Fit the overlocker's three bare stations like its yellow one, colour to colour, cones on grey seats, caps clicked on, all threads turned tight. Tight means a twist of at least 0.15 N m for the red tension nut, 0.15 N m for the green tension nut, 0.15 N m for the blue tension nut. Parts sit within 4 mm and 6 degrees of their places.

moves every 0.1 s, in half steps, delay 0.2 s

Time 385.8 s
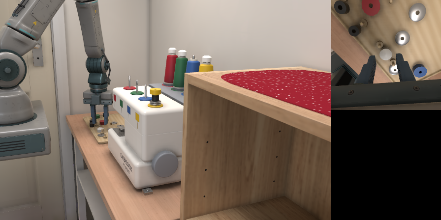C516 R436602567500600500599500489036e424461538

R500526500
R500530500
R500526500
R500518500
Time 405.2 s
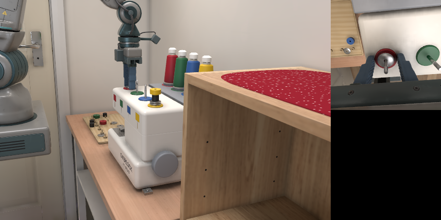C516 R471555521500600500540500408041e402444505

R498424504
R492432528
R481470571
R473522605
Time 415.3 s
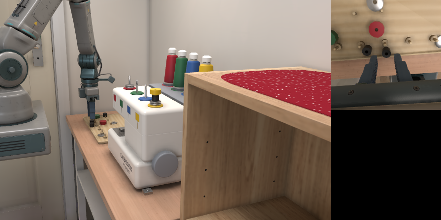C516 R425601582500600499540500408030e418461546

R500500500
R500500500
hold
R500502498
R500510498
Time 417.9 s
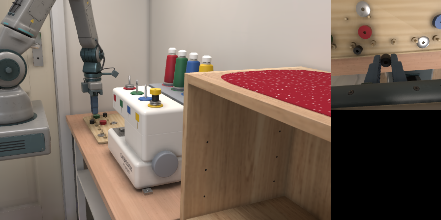C516 R431591574500600500540500408018e418456537

R566412414
R566412412
R566412412
R566412414
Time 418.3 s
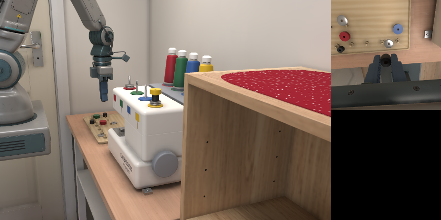C516 R444573557500600500540500408018e409447516

R566412414
R566412414
R563414416
R561418418
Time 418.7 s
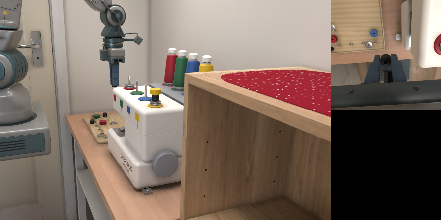C516 R457555540500600500540501408018e397443508

R555434427
R544456441
R526490466
R511512487
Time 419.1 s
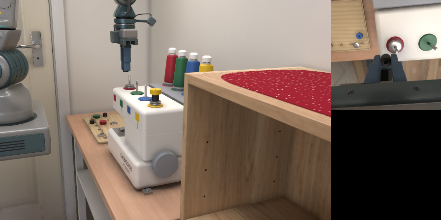C516 R469540524500600501540501408018e392442505

R502516498
hold
R500502500
hold
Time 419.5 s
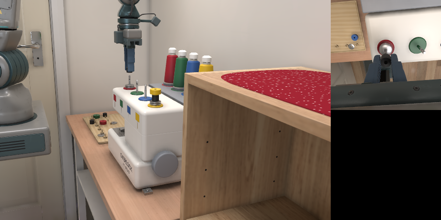C516 R471541521500600500540500408018e395443504

hold
R500506500
R500512500
R500516500
R500516500
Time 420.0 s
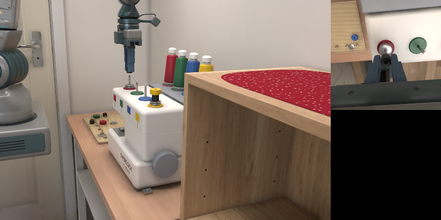C516 R471542521500600500540500408018e395443504

R500526500
R500536500
R502538500
R500530500
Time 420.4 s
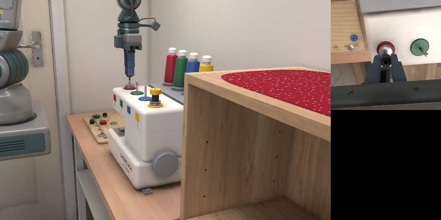C516 R471546521500600500540500408018e397443504

R500516500
hold
hold
R500504500500500500512
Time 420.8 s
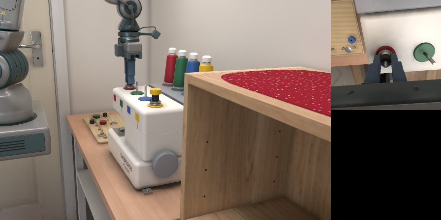C516 R471551521500600500540500408018e400444504

hold
hold
hold
R500488500
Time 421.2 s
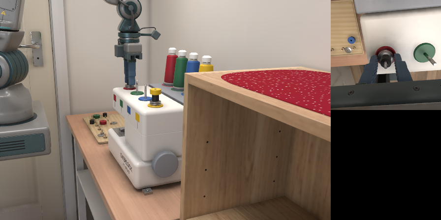C516 R471552521500600500540500408030e401444503

R500472500
R493456512500500500511
R482446535500498500500
R466462568500492500500
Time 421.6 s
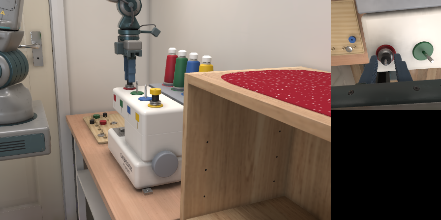C516 R471547522500600500540500408041e398443504

R450500597500484500500
R441540615500478500500
R438560618500474500500
R439568616500474500500
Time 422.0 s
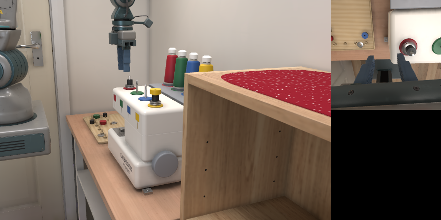C516 R462546539500600500548500413041e393443507

R441572612502474500500e559514522
R443578611502476500500
R445582605502476500500
R445588603500474500500
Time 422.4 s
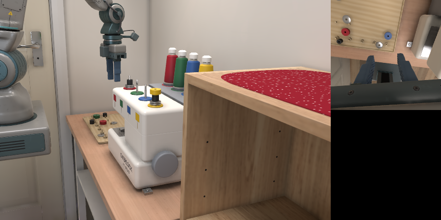C516 R451558559500600500562500421041e400444510

R450592601500474500500
R454600591502478500500
R459610580502482500500
R468610558502486500500
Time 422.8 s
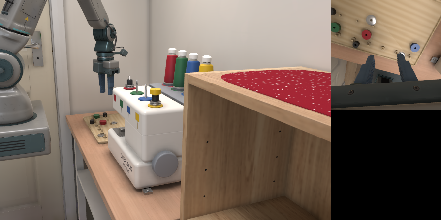C516 R440578581500600499575499434041e419454526

R482600537
R491578517
R498552506
R500528500
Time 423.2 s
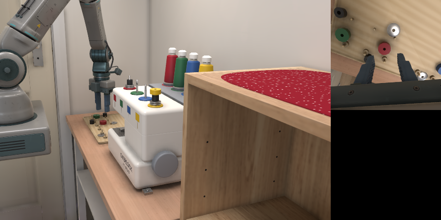C516 R435597589500600500579500439041e426463540

hold
R500502498
hold
hold
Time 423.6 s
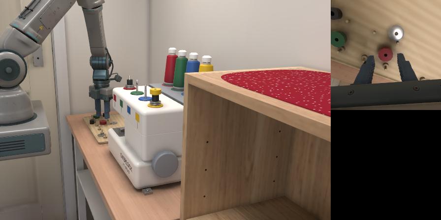C516 R435602590500600500579500439041e428467546

R500506502
R500514502
R500526502
R502532500
R500530498
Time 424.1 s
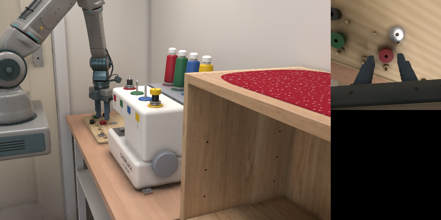C516 R435605590500600500579500439041e429469548

R500520500
hold
hold
R500500500
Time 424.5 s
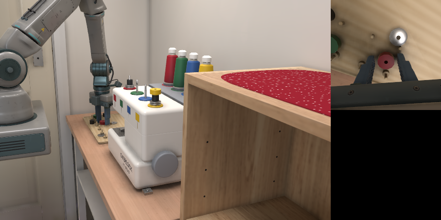C516 R435609590500600500579500439041e429471551

hold
hold
R500500500500500500460
hold
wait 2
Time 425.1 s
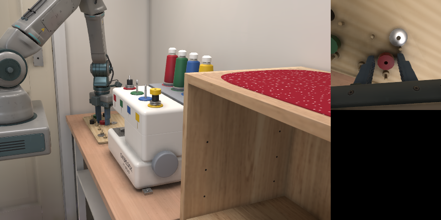C516 R435609590500600500579500439029e429472551

R500490500
R500474500
R505448488
R516424469
R529406446
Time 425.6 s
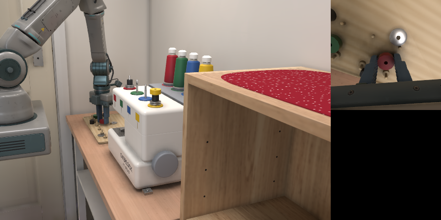C516 R435607590500600500579500439029e429470550

R541402422
R548404409498480500500
R550406403498446500500e472452374
R550408403498418500500
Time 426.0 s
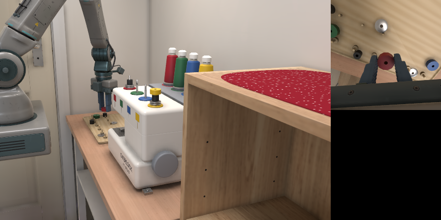C516 R440590581500600501579500439029e425459532

R550408401500408500500
R550408403498406500500
R550408405498408500500
R550410407498408500500
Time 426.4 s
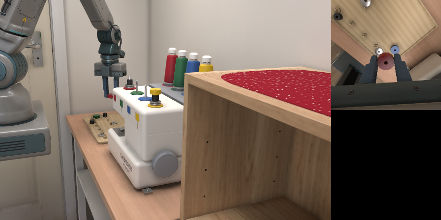C516 R450572561500600501598500481029e417450509

R550410407498410500500
R548410407498408500500
R550412407498406500500
R548426409500404500500
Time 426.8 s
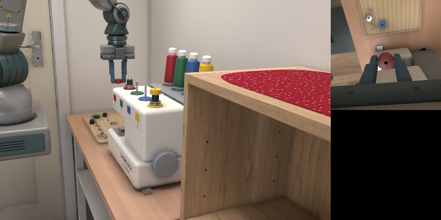C516 R461551541500600500587500549029e398444499

R543456419500404500500e495500478
R532488438498418500500
R518512467498452500500
R505520490
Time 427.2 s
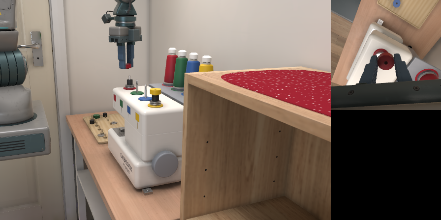C516 R470539524500600501540500592029e395443496

R500516500500498500500
hold
hold
hold
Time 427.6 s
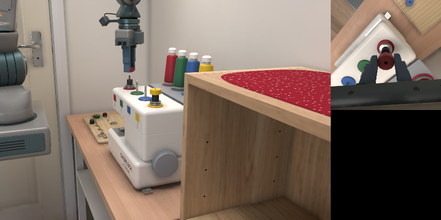C516 R471542521500600500527500596029e398444493

R500504502
R498508500
R498512500
R500512500
R502514500
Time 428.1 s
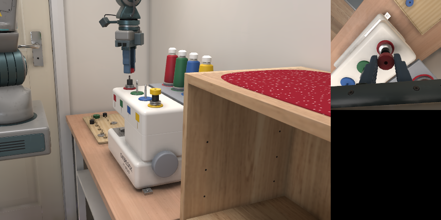C516 R471543522500600500527500596029e398444493

R500516498
R500518500
R500516500
hold
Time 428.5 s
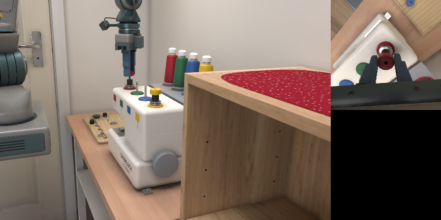C516 R471546521500600500527500596029e400445491

R500504500
hold
hold
R500504500500544500500
R500504500500586500500
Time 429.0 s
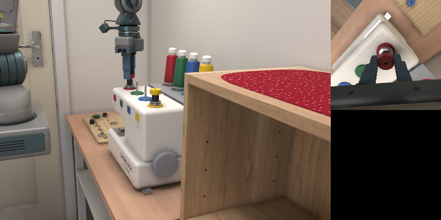C516 R471547521500600500527500596029e401445491

R500504500500612500500
R500504500500614500500
R500504500500614500500
R500504500500614500500
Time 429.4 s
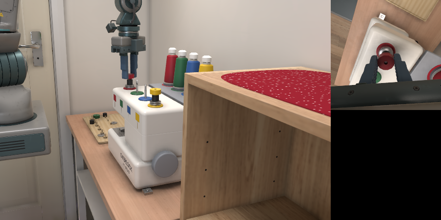C516 R471547521500600500574500567029e400444495

R500504500500614500500
R500504500502614500500
R498504500502614500500
R498504500500614500500
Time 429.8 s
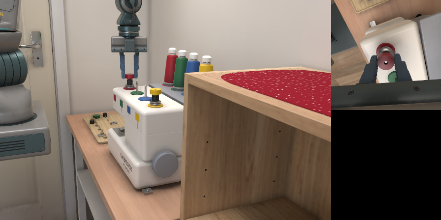C516 R471547522500600500600500496029e399444498

R498504500500616500500
R498504500500616500500
R498504500500614500500e500500500
R498502500500614500500
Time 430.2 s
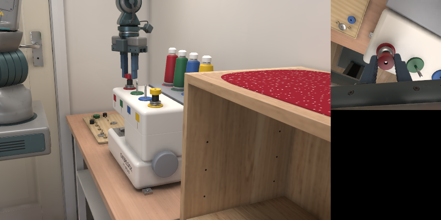C516 R471547521500600500569500427029e399444500

R498502500500614500500
R498502500500614500500
R498502500502614500500
R498502500502614500500
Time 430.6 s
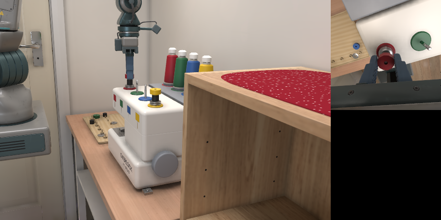C516 R471547521500600500508500400029e399444500

R498502502502616500500
R498502502500616500500
R498502502502614500500
R498502502502614500500
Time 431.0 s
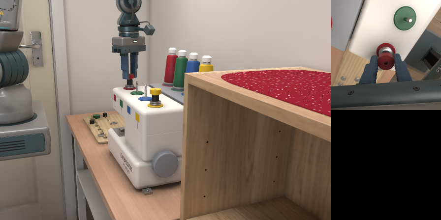C516 R471547521500600500428500430029e398444501

R498502502502614500500
R498502502500614500500
R498502502500614500500
R500502502502608500500
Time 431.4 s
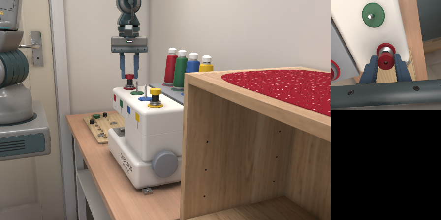C516 R471547521500600500400500490029e398443502

R500502502502572498500
R500502502500532498500
hold
hold
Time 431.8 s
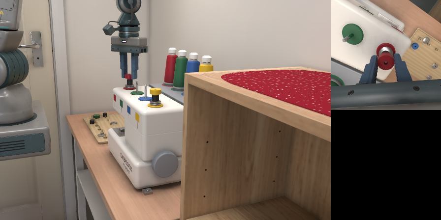C516 R471547521500600500416500555029e398443503

hold
R500502502500500500510
hold
hold
hold
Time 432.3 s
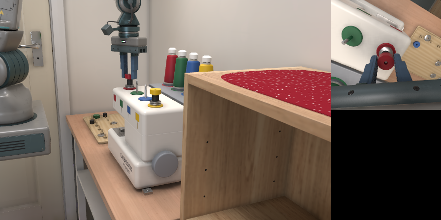C516 R471547521500600500418500557032e398443503

R500498500500476500500
R500498500500436500500
R500500500500402500500e501500490
R500500500500388500500
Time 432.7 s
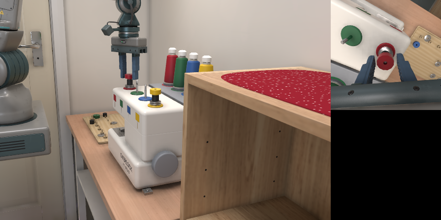C516 R471548522500600500415500553039e398443503

R500500498500386500500
R500500500500384500500
R500500500500384500500
R500500498498386500500
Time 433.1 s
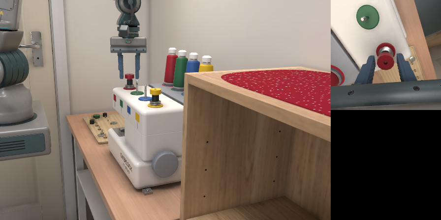C516 R471547521500600500403500475039e398443502

R500500500498386500500
R500500502498386500500
R500500500500386502500
R500500498500386502500
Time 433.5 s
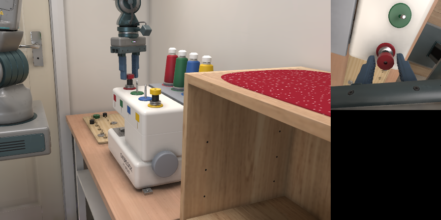C516 R471547521500600500441500419039e398443501

R500500500500386500500e503500488
R500498500500386500500
R500498500500386500500
R500500500500386500500
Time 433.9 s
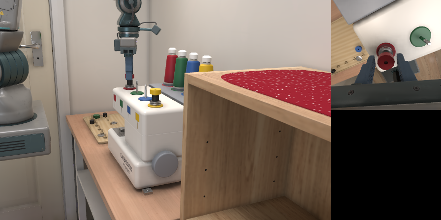C516 R471548522500600500516500401039e399444500

R500500500498386500500
R500500500498386500500
R500500500500386500500
R500500500500384500500e501502486
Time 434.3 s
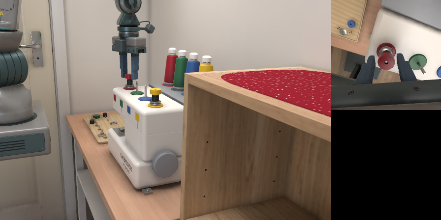C516 R471547521500600500586500449039e399444498

R500500498500386500500
R500500500500386500500
R500500500500386500500
R500500500500386500500
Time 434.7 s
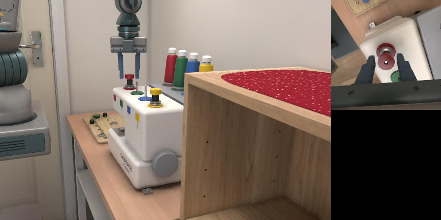C516 R471547521500600500597500525039e399444496

R500500500500408500500
R500500500500450500500
hold
hold
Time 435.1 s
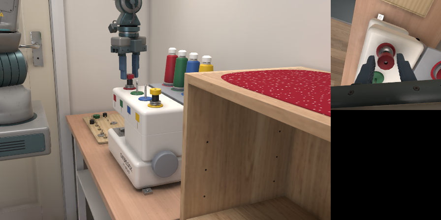C516 R471547521500600500562500578039e400444494

hold
R500500500500500500461
hold
hold
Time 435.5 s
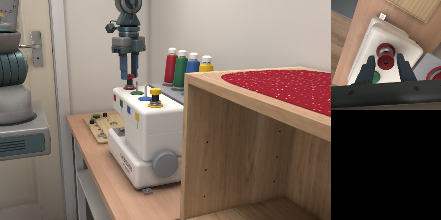C516 R471547521500600500557500582039e400444494

hold
R500500500500524500500
R500500500500566500500
R500500500500600500500
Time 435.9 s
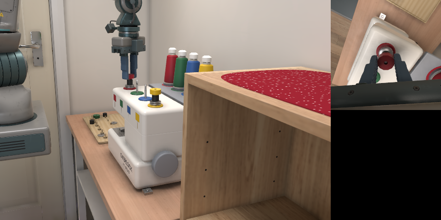C516 R471547521500600500561500580029e400444494

R500500500500612500500
R500500500500614500500
R500500500500614500500
R500500500500614500500e498498504
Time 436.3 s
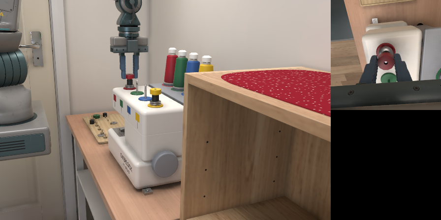C516 R471547521500600500598500520029e399444497

R498500500500614500500
R498500500500616500500
R498500500500616500500
R498500500500614498500
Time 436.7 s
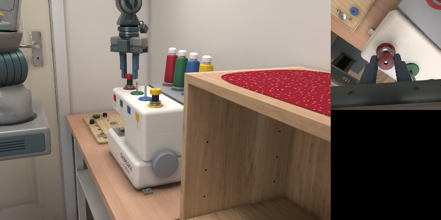C516 R471547521500600500588500453029e399444498

R498500500500614498500
R498500500500614500500
R498500500500614500500
R498500500502614500500
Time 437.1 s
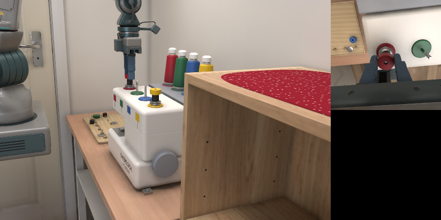C516 R471547521500600500520500402029e399444500

R498500500502614500500
R498500500502616500500
R498500502500616500500
R498500502502614500500
